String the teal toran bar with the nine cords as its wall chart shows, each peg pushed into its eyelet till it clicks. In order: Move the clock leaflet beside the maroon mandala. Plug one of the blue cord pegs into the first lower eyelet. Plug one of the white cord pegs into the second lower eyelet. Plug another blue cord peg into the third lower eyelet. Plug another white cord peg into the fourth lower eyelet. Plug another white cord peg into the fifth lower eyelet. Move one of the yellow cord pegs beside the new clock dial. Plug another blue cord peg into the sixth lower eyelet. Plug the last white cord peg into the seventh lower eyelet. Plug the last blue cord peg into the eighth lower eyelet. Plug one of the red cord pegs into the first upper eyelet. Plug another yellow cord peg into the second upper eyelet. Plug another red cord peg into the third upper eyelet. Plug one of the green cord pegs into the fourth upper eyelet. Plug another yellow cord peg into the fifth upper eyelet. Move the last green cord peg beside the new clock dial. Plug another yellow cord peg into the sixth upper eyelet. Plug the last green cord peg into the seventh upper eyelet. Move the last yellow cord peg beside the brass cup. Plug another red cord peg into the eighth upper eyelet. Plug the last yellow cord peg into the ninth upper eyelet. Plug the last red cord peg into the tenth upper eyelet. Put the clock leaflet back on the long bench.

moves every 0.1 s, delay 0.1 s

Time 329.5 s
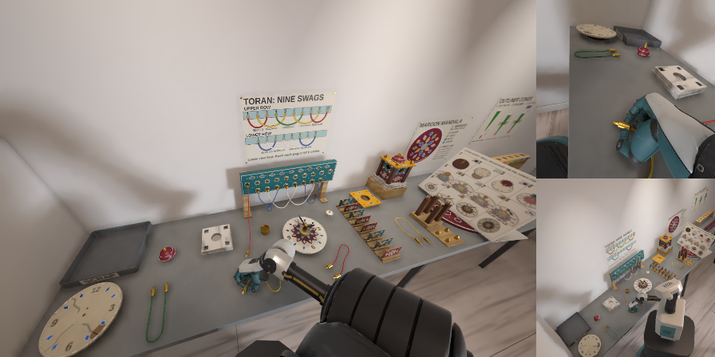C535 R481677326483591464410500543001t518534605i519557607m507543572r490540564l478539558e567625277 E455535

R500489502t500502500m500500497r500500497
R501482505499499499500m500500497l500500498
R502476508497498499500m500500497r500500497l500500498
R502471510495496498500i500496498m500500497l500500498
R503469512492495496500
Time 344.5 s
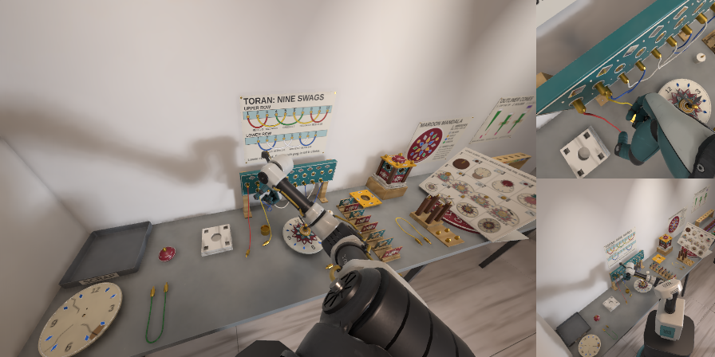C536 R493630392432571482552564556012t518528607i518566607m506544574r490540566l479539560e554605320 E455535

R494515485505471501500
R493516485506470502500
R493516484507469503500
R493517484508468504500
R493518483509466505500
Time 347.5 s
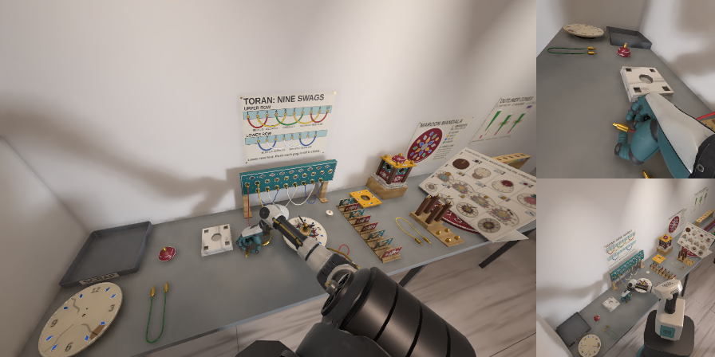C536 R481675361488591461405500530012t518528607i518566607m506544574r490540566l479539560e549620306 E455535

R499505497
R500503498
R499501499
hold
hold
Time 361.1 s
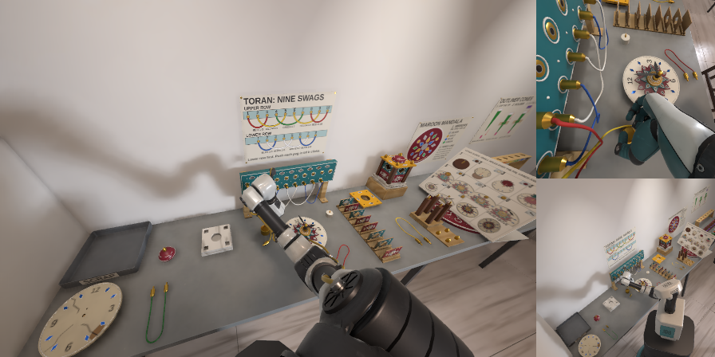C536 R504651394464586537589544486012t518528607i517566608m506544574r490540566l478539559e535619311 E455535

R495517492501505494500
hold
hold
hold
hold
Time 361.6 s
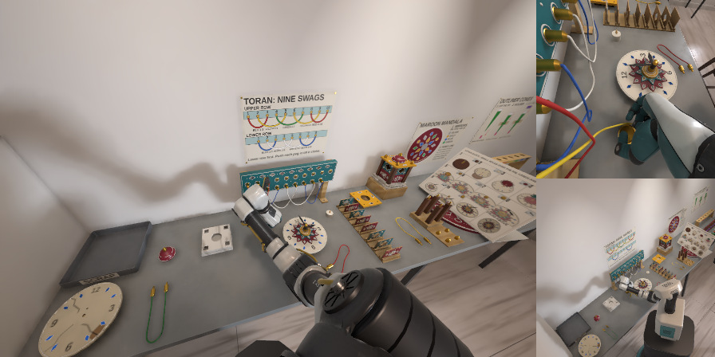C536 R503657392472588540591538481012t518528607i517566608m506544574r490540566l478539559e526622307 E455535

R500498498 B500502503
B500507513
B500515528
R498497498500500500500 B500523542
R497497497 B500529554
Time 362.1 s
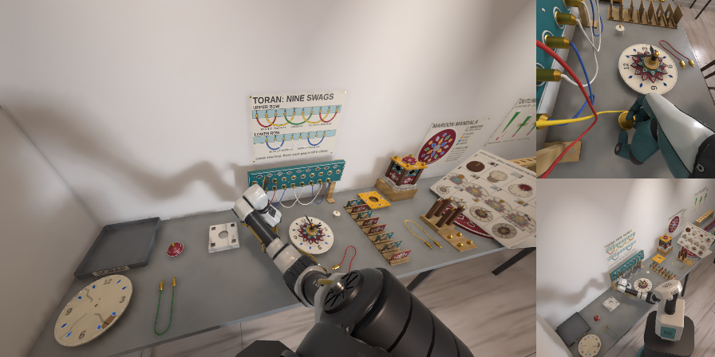C536 R502657391472587539590538481012t518528607i517566608m506544574r490540566l478539559e527622306 E455535

B499535564
B499539572
B499540575
B498540577
B498539574
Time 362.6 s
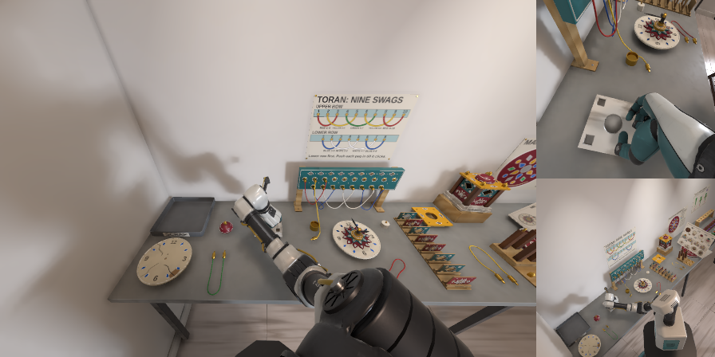C536 R503657392472588539591538481012t518528607i517566608m506544574r490540566l478539559e531622307 E455535

B499537568
B499532559
B499525548
B500518535
B500511520
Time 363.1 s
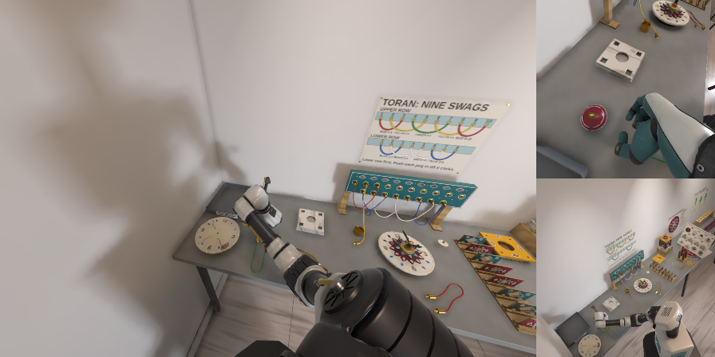C535 R504657393472588539591537481012t518528607i517566608m506544574r490540566l478539559e530622308 E455535

hold
hold
hold
hold
hold
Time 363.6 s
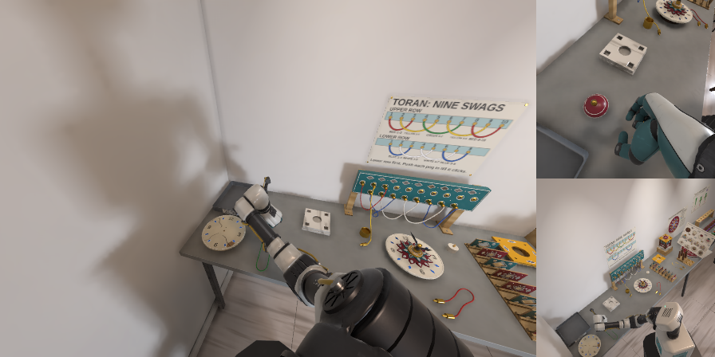C536 R503657392472588539591538480012t518528607i517566608m506544574r490540566l478539559e526622307 E455535

R495503490500501494500
R492509482501501488500
R487515470501502480500
R485516464501502476500
R484514464500501476500
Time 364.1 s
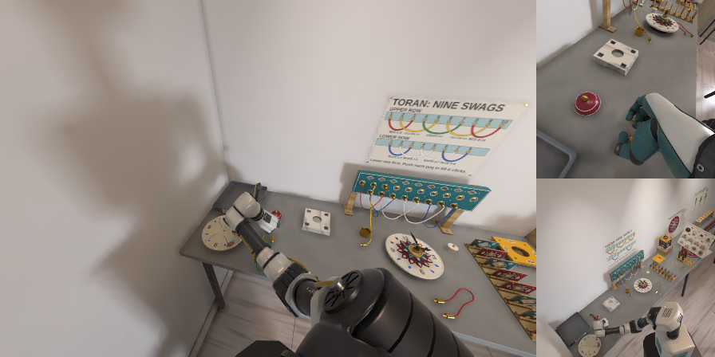C536 R500662385488591540595522479012t518528607i517566608m506544574r490540566l478539559e519625302 E455535

R487510472501500481500
R492505484501499489500
hold
R500499498500500499500
hold
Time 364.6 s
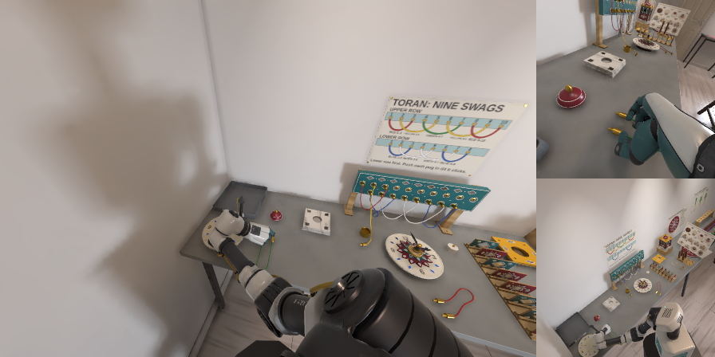C535 R497666376508591540598500479012t518528607i517566608m506544574r490540566l478539559e508627294 E455535

hold
R500505500
R501512501500501500500
R502516502
R501515502500501500500
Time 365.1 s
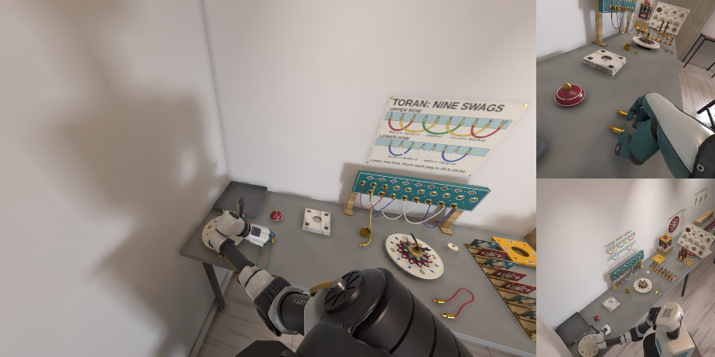C535 R497669377509591540598500478012t518528607i517566608m506544574r490540566l478539559e508627294 E455535

R501513501
R501511501
R501509501
R500507501
R500505500
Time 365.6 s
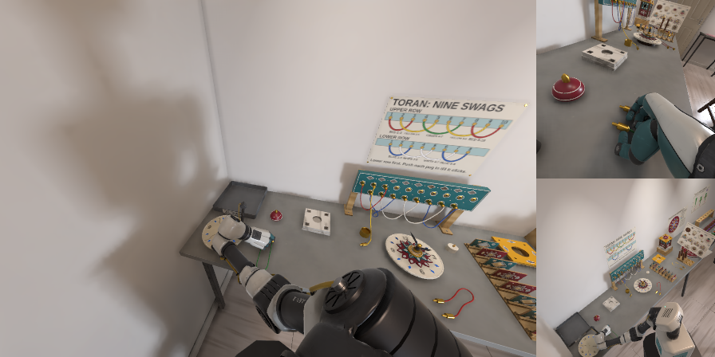C536 R498675378509591540598500478012t518528607i517566608m506544574r490540566l478539559e507626295 E455535

R500503500
R500502499
hold
hold
Rt500505500i501495500
hold
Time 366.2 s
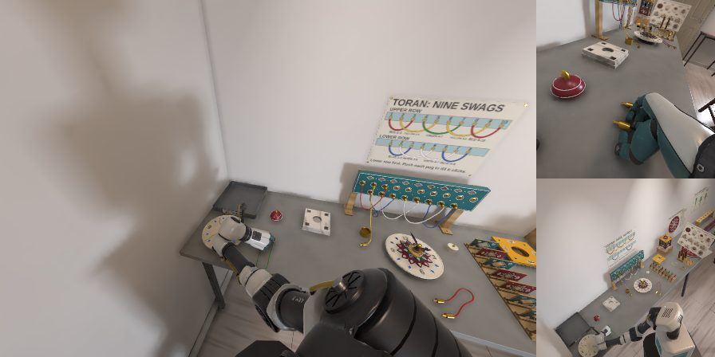C536 R498677378509591540598500478011t518528606i517566608m506544574r490540566l478539559e507625296 E455535

Ri501495500
Ri500495500
Ri500495500
Rt499501500i500495500
Rt499499499i500499499
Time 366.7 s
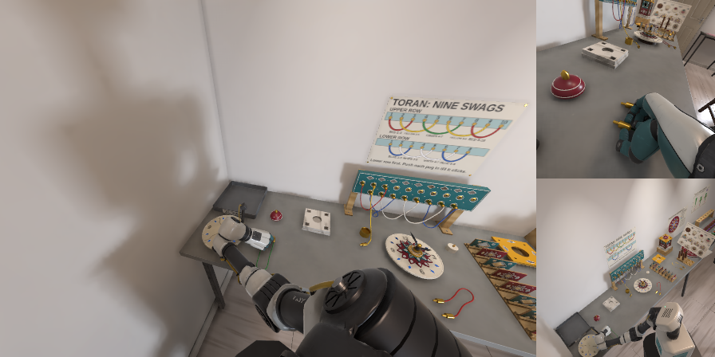C536 R498677378509591540598500478003t518533607i518559608m507544574r490540566l478539559e507626296 E455535

Rt500503497i501496497m500500498r500500498l501500499
Rt501507496i502493495m500500497r500500497l501501497
Rt501505498i501495498m500500497
R500496499t500503500i500497499m500500497r500500497
R499491498m500500497r500500497l500500498
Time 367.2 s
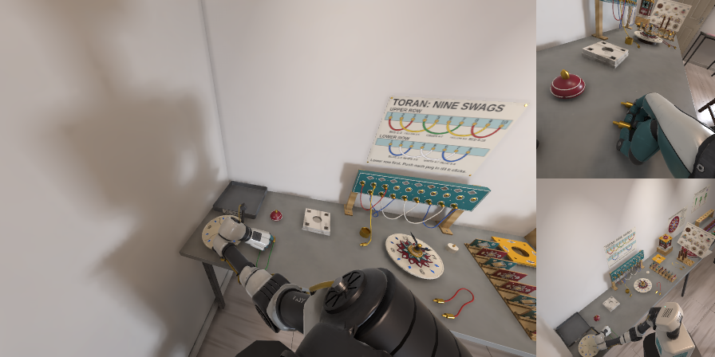C536 R498677378509591540598500478001t518534605i519557607m507544571r490540563l479540556e507626295 E455535

R499486497m500500497l500500498
R499479497502500500500i501496498m500500497r500500497l500500498
R500474498503499501500m500500497r500500497l500501498
R501469501506498501500
R503465504508496502500t501503498m500500497r500501498l500501498
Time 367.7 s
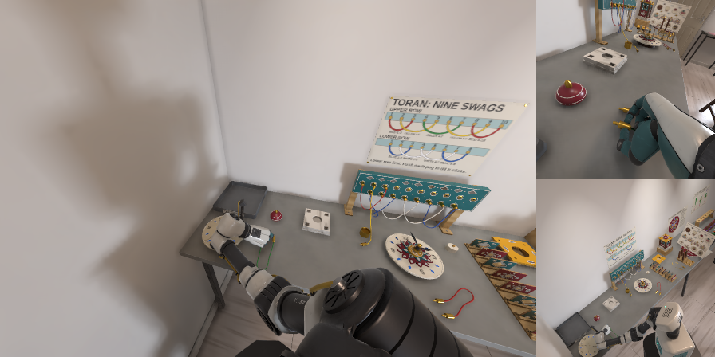C536 R497669378508590542598501479002t518534606i519558608m507544566r490540559l479540553e508626294 E455535

R504459503510496503500
R505453501510495503500
R507446499512495504500m500501499r499501499
R510441498514494504500
R512435498517493504500r499501499
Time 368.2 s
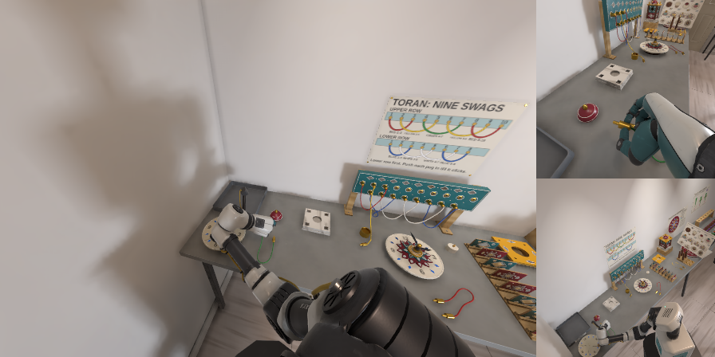C536 R499648379500582557599509487002t518534606i519558608m507544564r490541557l478541552e513629291 E455535

R513434498518492504500r500502499
R514432497520491504500t500504498i500495497
R513434496520491503500t500503499i500496498l500501499
R512437495519491502500i501495498
R509441495517491502500i501496498m500500499
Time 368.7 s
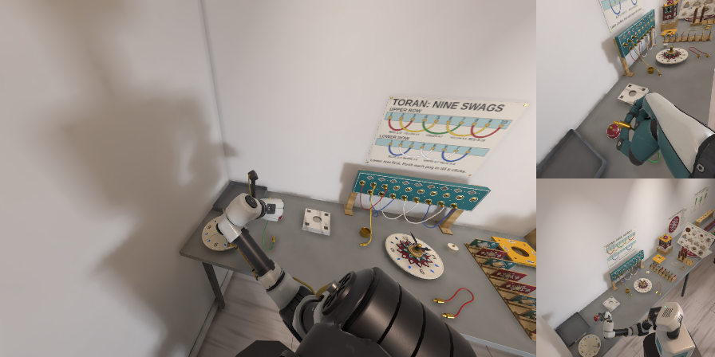C535 R505617379486561578599516505002t518534606i518558608m507545563r490543556l478542551e523631290 E455535

R504447496514490503500
R499451498511489503500
R493456501508487503500m500500501
R487459505505485504500
R480462510503483505500
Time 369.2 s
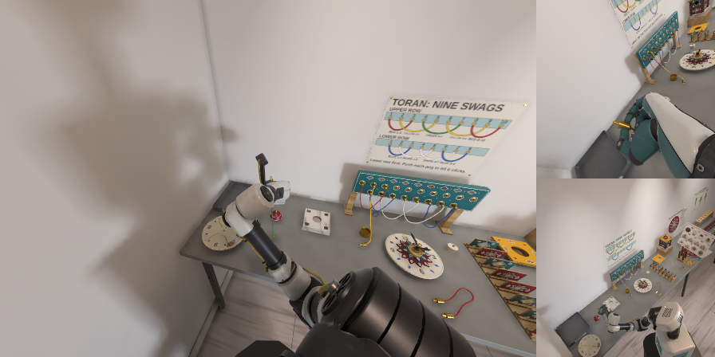C535 R505593379468545584595518526002t518534606i519558608m507545563r490543556l478542551e530629295 E455535

R475466513500482505500
R469473516497481505500
R465477516494479504500t501504498i501495498
R463479514492479504500t501505497i501494497m500500499
R464478512492479503500t501506497i501493497
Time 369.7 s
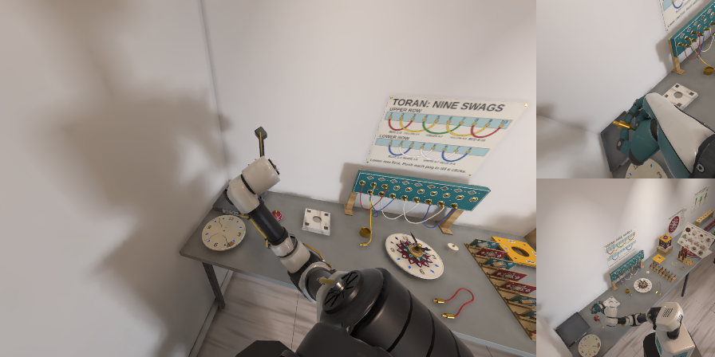C536 R491579386441543568581527553002t518534606i519558608m507545564r490543556l478542551e530621309 E455535

R467478509493480504500t501507497i501492496
R471479506494482504500
R476481504494485504500t501508496i502492495
R478484504494487504500t501509496i502490495
R482488503495489503500
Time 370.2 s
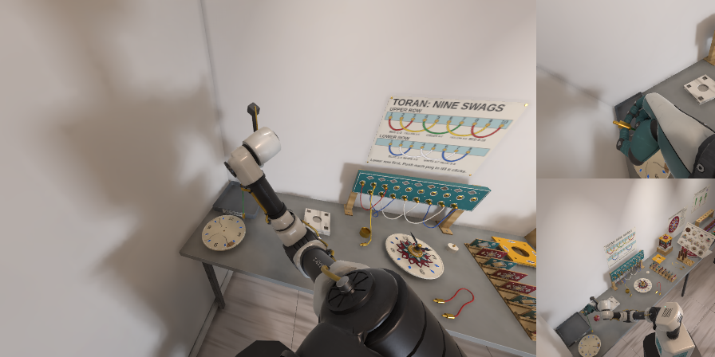C536 R476571389422545543561538570001t518534606i519557608m507545563r490543556l478542551e527610321 E455535

R486491502497492503500
R492494500498495502500
hold
hold
hold
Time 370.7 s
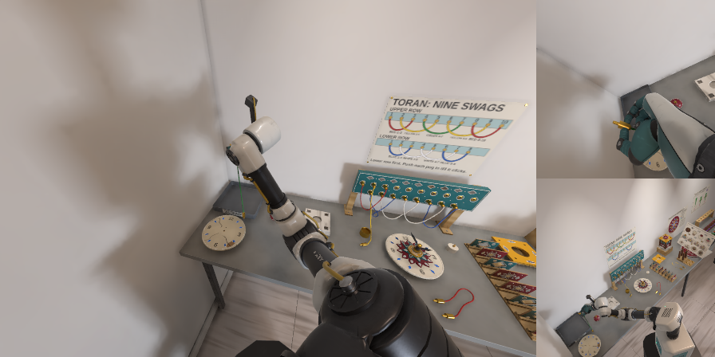C536 R471568390417544533552543574001t518534606i519557608m507545563r490543556l478542551e527605325 E455535

hold
hold
hold
R499499499
hold
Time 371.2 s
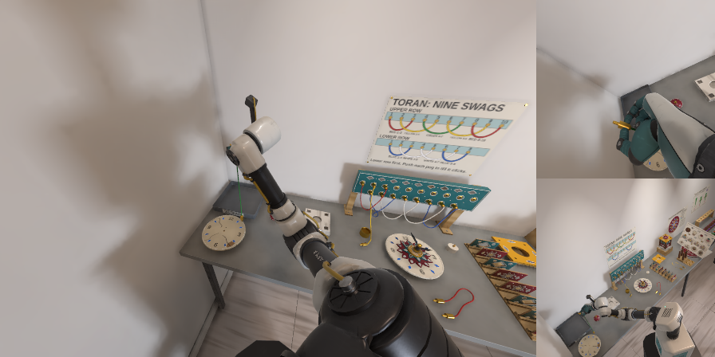C536 R471568390417544533552543574001t518534606i519557608m507545563r490543556l478542551e527605325 E455535

hold
hold
hold
hold
hold
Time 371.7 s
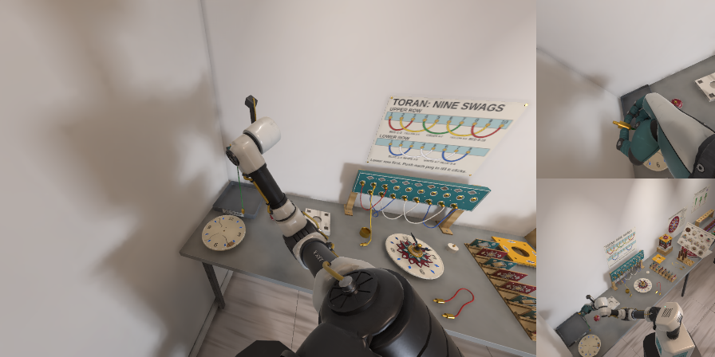C536 R471568390417544533552543574001t518534606i519557608m507545563r490543556l478542551e527606325 E455535

B500496493
B500490479
B499483464
B498477450
B498471439
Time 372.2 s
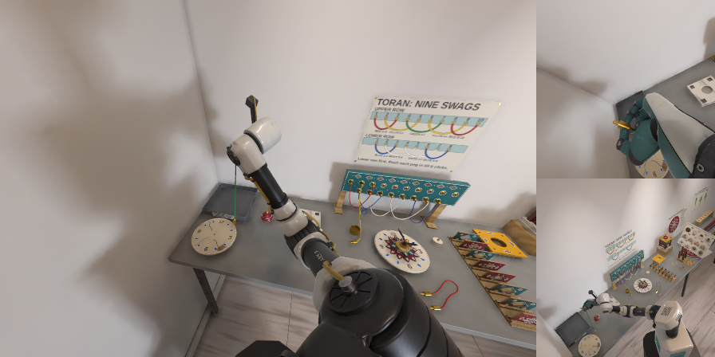C535 R472568391417544533552543574001t518534606i519557608m507545563r490543556l478542551e527605326 E455535

B498467431
B497464425
B497464425
B497466427
B497468431
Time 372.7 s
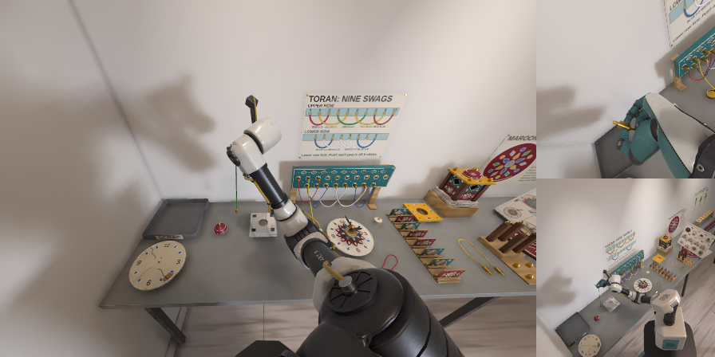C536 R471569390417544533552543574001t518534606i519557608m507545563r490543556l478542551e524605324 E455535

B498472440
B499477451
B499483464
B499490479
hold
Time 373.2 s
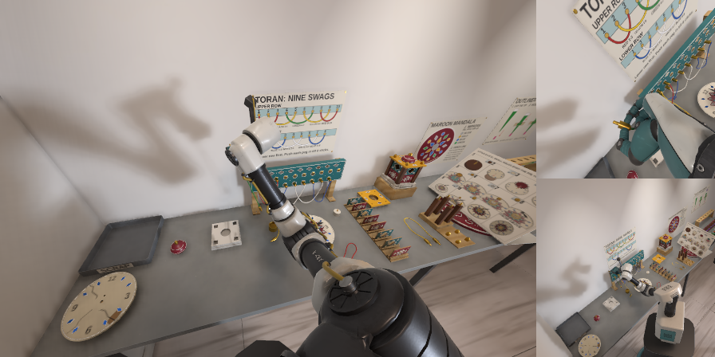C536 R471569390416544533552543574001t518534606i519557608m507545563r490543556l478542551e524606324 E455535

hold
hold
hold
hold
hold
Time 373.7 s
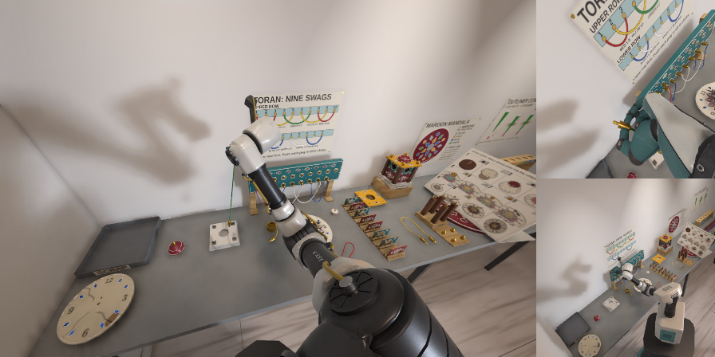C535 R471568390417544533552543574001t518534606i519557608m507545563r490543556l478542551e527606325 E455535

hold
hold
hold
hold
hold
